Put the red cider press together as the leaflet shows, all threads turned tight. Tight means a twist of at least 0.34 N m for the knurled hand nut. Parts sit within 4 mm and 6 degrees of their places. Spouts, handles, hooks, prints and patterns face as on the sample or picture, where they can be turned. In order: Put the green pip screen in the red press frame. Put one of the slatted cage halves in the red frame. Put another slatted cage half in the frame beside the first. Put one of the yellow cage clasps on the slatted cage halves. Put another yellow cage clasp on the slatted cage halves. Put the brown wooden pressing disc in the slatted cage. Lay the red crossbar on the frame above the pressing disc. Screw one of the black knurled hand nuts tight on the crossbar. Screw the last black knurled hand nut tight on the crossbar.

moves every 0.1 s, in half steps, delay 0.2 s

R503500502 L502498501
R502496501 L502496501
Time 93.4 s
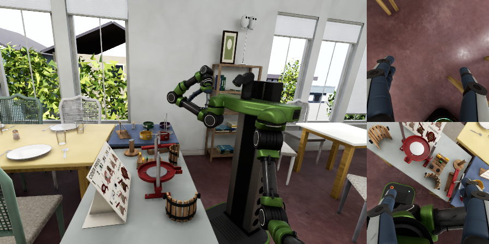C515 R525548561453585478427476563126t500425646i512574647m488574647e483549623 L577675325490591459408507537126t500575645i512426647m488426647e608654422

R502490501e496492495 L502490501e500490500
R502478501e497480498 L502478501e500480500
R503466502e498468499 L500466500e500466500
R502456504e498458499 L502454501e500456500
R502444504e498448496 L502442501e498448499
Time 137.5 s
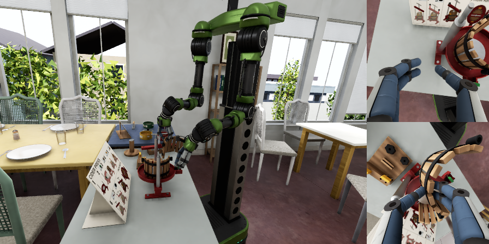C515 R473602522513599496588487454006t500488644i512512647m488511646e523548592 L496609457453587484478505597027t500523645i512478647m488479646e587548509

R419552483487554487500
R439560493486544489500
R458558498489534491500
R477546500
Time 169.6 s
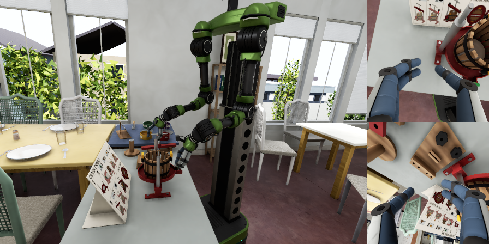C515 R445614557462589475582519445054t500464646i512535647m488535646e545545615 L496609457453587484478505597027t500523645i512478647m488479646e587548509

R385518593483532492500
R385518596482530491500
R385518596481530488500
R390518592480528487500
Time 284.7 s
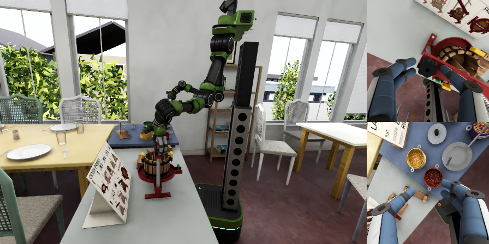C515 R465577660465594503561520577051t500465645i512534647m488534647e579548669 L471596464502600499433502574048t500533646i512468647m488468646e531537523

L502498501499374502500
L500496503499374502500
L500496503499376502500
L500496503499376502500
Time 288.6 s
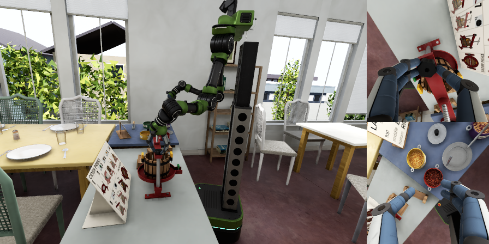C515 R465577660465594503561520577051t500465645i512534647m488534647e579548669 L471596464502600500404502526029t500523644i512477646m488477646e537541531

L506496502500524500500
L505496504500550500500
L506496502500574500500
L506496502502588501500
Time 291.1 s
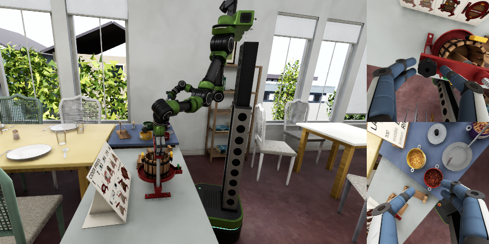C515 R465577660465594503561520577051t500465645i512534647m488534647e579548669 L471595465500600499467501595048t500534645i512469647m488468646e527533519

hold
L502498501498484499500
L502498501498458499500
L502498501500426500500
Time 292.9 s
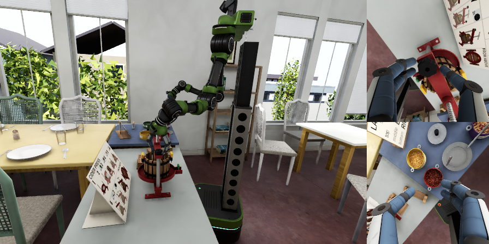C515 R465577660465594503561520577051t500465646i512534647m488534647e579548669 L471595465501600500407501536043t500531646i512470647m488470647e536540530

Lt500494500i500505500m500506500
Lt500494500i500505500m500506500
Lt500498499i500501499m500502499
Lt500486495i500511497m500511497
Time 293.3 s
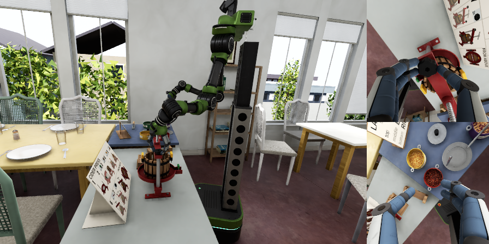C515 R465577660465594503561520577051t500465645i512534647m488534647e579548669 L471595465501600500407501536033t500526646i512475647m488476647e536540529

Lt500473488i500520493m500520492
Lt500465482i500527489m500527488
L504496501500510500500t500467483
L504496501500526500500i500527490m500527489
L504496501500546500500
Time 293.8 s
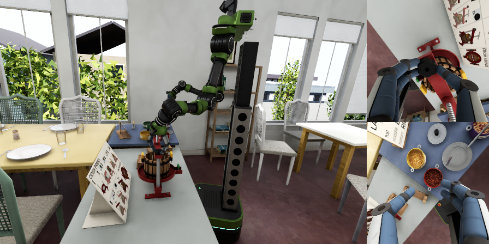C515 R465577660465594503561520577051t500465646i512534647m488534647e579548669 L471596465502600500407502537029t500523645i512476646m488478646e536540529

L504496501499562502500
L503496500499570502500
L504496498499570502500
L502496497500558500500t500468484i500528488
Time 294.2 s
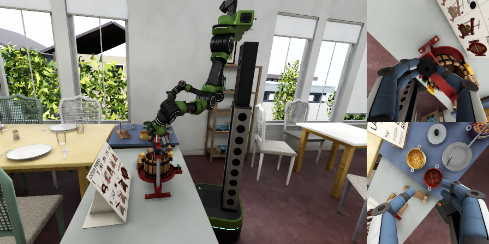C515 R465577660465594503561520577051t500465645i512534647m488534647e579548669 L471596465502600499418502557028t500523644i512476647m488479646e534539527

Li500529488m500523490
hold
Li500530488m500520492
hold
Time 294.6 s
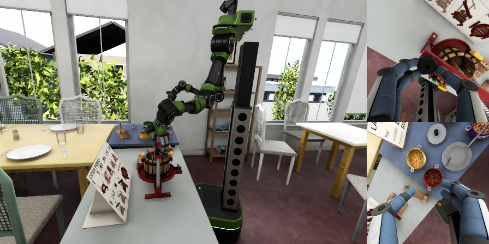C515 R465577660465594503561520577051t500465645i512534647m488534647e579548669 L472596466502600499436502577026t500522644i512475647m488483646e532537523

hold
L495496494499512502500
L495496494499522502500
L495496494499532502500
L495496494500538503500
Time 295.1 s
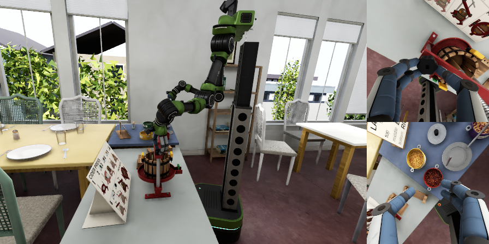C515 R465577660465594503561520577051t500465645i512534647m488534647e579548669 L472596466502600499438502578026t500522644i512475647m488483646e531536523

L493496492500538503500
L493494492499536502500t500469485i500531487m500517492
L489494491499526502500i500529489m500518491
hold
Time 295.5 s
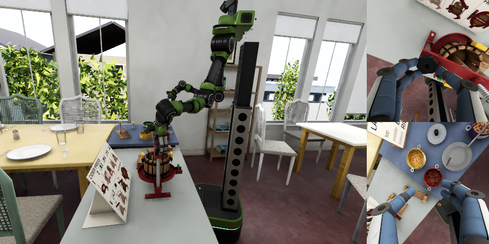C515 R465577660465594503561520577051t500465645i512534647m488534647e579548669 L473596466502600499451502587024t500522644i512474647m488485645e530535521

hold
hold
hold
L486494492498510503500
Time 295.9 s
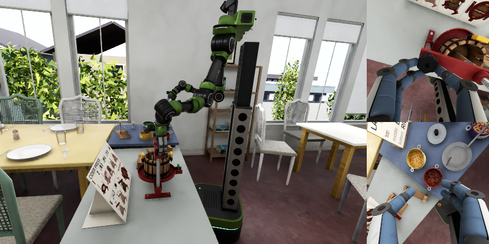C515 R465577660465594503561520577051t500465645i512534647m488534647e579548669 L473596466502600499460502592023t500521643i512474647m488488644e529534520

L486494492498516503500
L486494492499516504500
hold
hold
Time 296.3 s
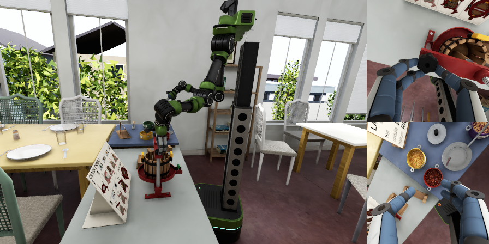C515 R465577660465594503561520577051t500465645i512534647m488534647e579548669 L473596466502600499463502593022t500521643i512474647m488488644e528534520

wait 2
Lt500484494i500515496m500508497
Lt500501500i500501500m500500501
Lt500501500i500499500m500499500
Lt500502500i500498500m500498499
Lt500503500i500497500m500497499
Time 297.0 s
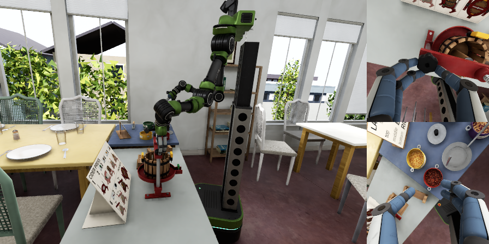C515 R465577660465594503561520577051t500465645i512534647m488534647e579548669 L473596466501600499466501594024t500521644i512473647m488488645e528534519

Lt500508500i500493499m500486500
Lt500511501m500480501
Lt500507501i500498499m500478501
Lt500503501i500501500m500485501
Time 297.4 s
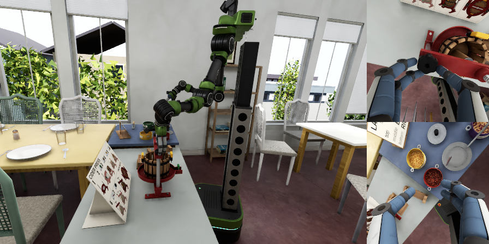C515 R465577660465594503561520577051t500465645i512534647m488534647e579548669 L472595465501600499466501594036t500528644i512468647m488480645e527533519

Lm500496501
Lm500502501
hold
L503498502500484500500m500503500
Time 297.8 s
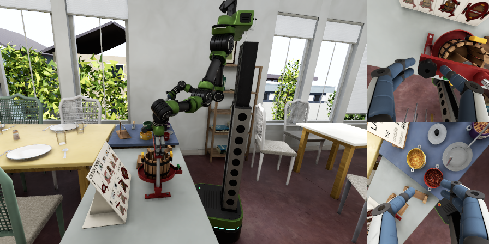C515 R464577660465594503561520577051t500465645i512534647m488534647e579548669 L470596464501600499467501594050t500533645i512467646m488464646e527533519

L502500501498458499500m500502500
L500500500498426499500
L502498501500402500500
L502496501500390500500
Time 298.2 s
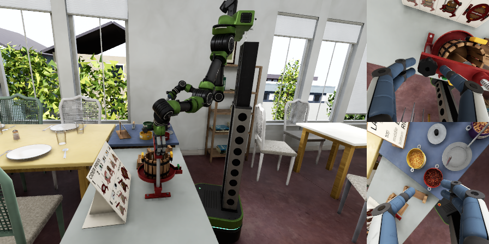C515 R465577660465594503561520577051t500465645i512534647m488534647e579548669 L471595465501600499460501592048t500533645i512468646m488468646e528534519

L503496502500392503500
L503496502499412502500
L502498504500444503500
L500498503
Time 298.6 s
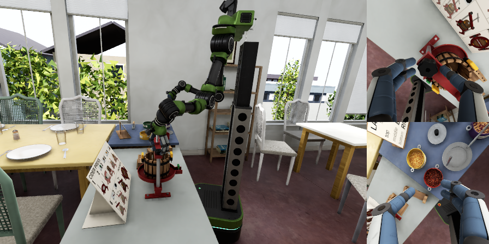C515 R465577660465594503561520577051t500465645i512534647m488534647e579548669 L471595464502600499418502557047t500533645i512468646m488468646e533538526

hold
hold
hold
hold
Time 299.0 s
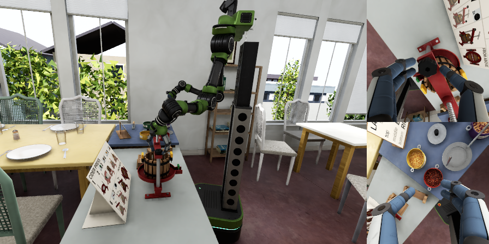C515 R465577660465594503561520577051t500465645i512534647m488534647e579548669 L471595465501600500407501536047t500533645i512468646m488468646e536540529

Lt500496500i500505500m500505500
hold
Lt500496500
Lt500496500i500505500m500505500
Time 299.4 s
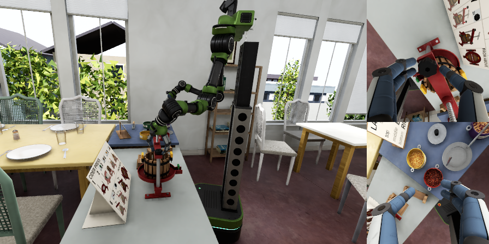C515 R465577660465594503561520577051t500465645i512534647m488534647e579548669 L471595465501600500407501535044t500531645i512470646m488470646e536540530

Lt500496500i500505500m500505500
Lt500496500
Lt500501500i500501500m500505500
Lt500494499i500505499m500504499
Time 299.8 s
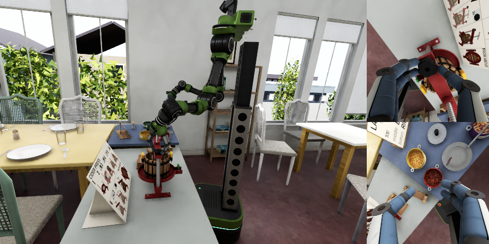C515 R465577660465594503561520577051t500465645i512534647m488534647e579548669 L471595464501600500407501536034t500527645i512475647m488476647e536540529

Lt500481493i500515495m500514495
Lt500470487i500523492m500522492
L502498501498506499500t500476491i500518494m500518494
L503496502498516499500t500475489i500521493m500520493
L504496501500528500500t500472487i500523491m500523491
L504496501500538500500t500470486i500525490m500524490
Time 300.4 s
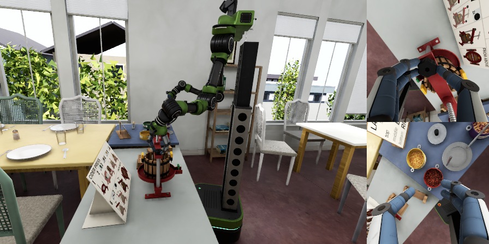C515 R465577660465594503561520577051t500465645i512534647m488534647e579548669 L471596465502600499408502538030t500524644i512476646m488478646e536540529

L504496501502542501500t500470486i500526490m500525490
L503496500500542500500
L503496500500534500500m500523491
L501496498499524502500
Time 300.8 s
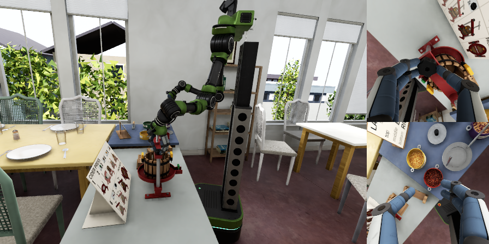C515 R465577660465594503561520577051t500465645i512534647m488534647e579548669 L471596465502600499416502554029t500524644i512476646m488479646e534539527

hold
hold
hold
hold
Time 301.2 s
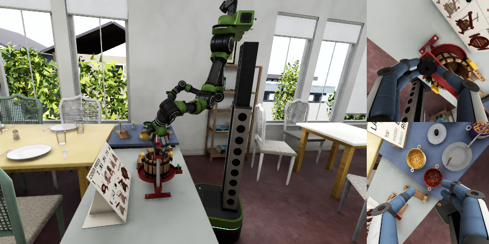C515 R465577660465594503561520577051t500465645i512534647m488534647e579548669 L471596465502600499422502563029t500524644i512476646m488480646e533538526

L500496497500514500500
L500496497500524500500
L500496497500534500500
L498496496499540502500i500528489m500520492
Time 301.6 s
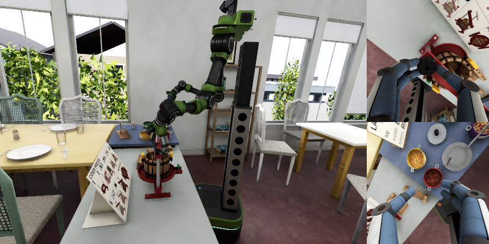C515 R465577660465594503561520577051t500465645i512534647m488534647e579548669 L472596465502600499425502566028t500523644i512476646m488481645e533538525

L496496495499542502500
L495496494499538502500
L495496494499528502500
Li500529488m500515493
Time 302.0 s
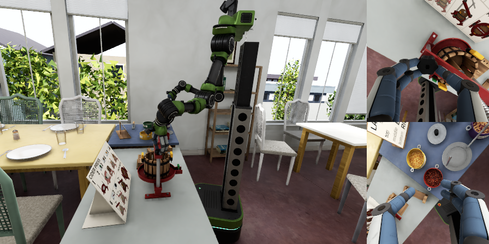C515 R465577660465594503561520577051t500465645i512534647m488534647e579548669 L472596466502600499438502579026t500523643i512475646m488483645e531536523

hold
hold
hold
Lt500478491i500523492m500511495
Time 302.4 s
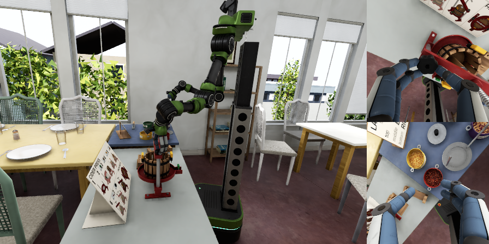C515 R465577660465594503561520577051t500465645i512534647m488534647e579548669 L472596466502600499444502583026t500523643i512475646m488484645e530536522

Lt500492498i500508498m500504499
Lt500501500i500499500m500499500
Lt500502500i500498500m500498500
Lt500503500i500497500m500497500
Lt500504500i500497500m500497500
Lt500510501i500493500m500486500
Lt500511501i500495500m500485500
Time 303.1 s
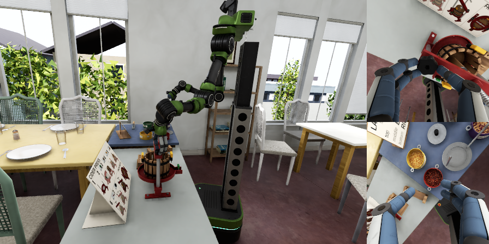C515 R465577660465594503561520577051t500465645i512534647m488534647e579548669 L472596465501600499445502584033t500526644i512472646m488480646e530535522

Lt500506501m500484500
Lm500494501
Lm500500501
hold
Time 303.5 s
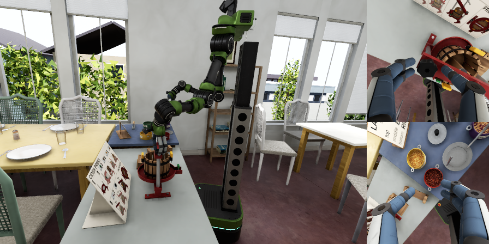C515 R465577660465594503561520577051t500465645i512534647m488534647e579548669 L471596464501600499446502584053t500536645i512467646m488464646e530535521

hold
L502494501
L502488501500496500500
L503470500500488500500
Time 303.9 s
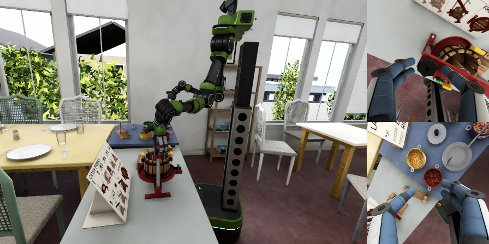C515 R465577660465594503561520577051t500465645i512534647m488534647e579548669 L471595465501600499446502584052t500535645i512467646m488466647e530535521

L508452499500478503500
L526438495498474509500
L552438495493474515500
L585456508484482523500
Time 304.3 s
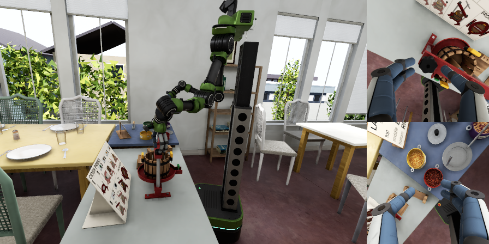C515 R465577660465594503561520577051t500465645i512534647m488534647e579548669 L471591464501600499440501580052t500535645i512467646m488466647e530536522

L609474529474492530500
L624492556464502533500
L625500574459508534500
L608504576461508528500
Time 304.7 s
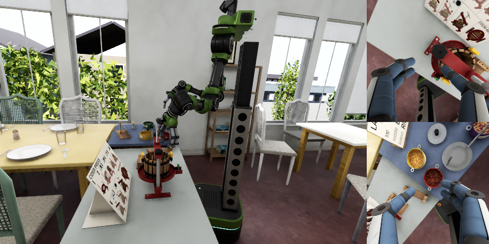C515 R465577660465594503561520577051t500465645i512534647m488534647e579548669 L484584465488599489433500574052t500535645i512467646m488466647e541542531

L585502563468506521500
L554502542479504511500
hold
hold
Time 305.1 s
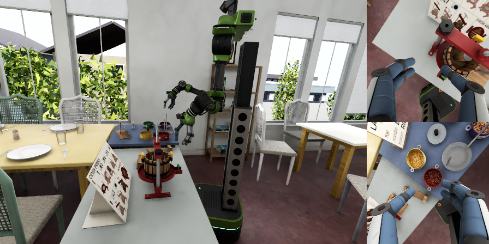C515 R465577660465594503561520577051t500465645i512534647m488534647e579548669 L500585476473592470435505576052t500535645i512467646m488466647e555548556

L504500501
hold
hold
hold
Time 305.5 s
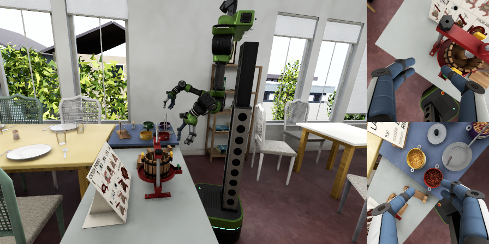C515 R465577660465594503561520577051t500465645i512534647m488534647e579548669 L502585477471590468436507576052t500535645i512467646m488466647e558548562

hold
hold
hold
hold
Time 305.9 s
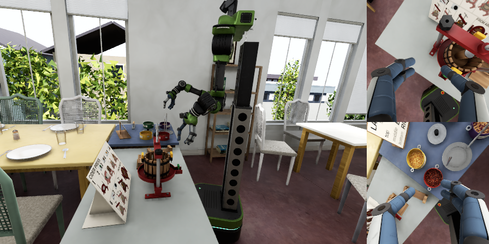C515 R465577660465594503561520577051t500465645i512534647m488534647e579548669 L502585477472590468436507576052t500535645i512467646m488466647e558548562

hold
hold
hold
hold
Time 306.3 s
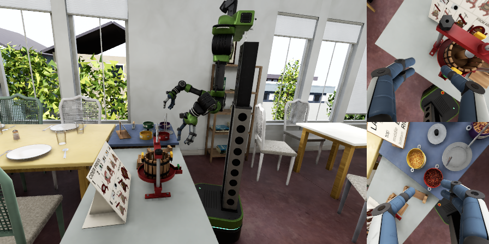C515 R465577660465594503561520577051t500465645i512534647m488534647e579548669 L502585477472590468436507576052t500535645i512467646m488466647e558548562

hold
hold
hold
hold
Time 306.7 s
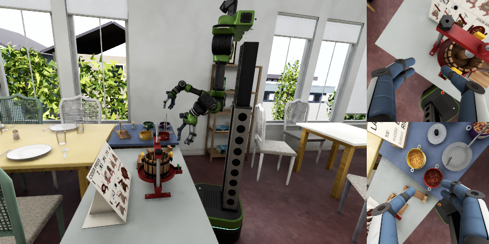C515 R465577660465594503561520577051t500465645i512534647m488534647e579548669 L502585477472590468436507576052t500535645i512467646m488466647e558548562

done
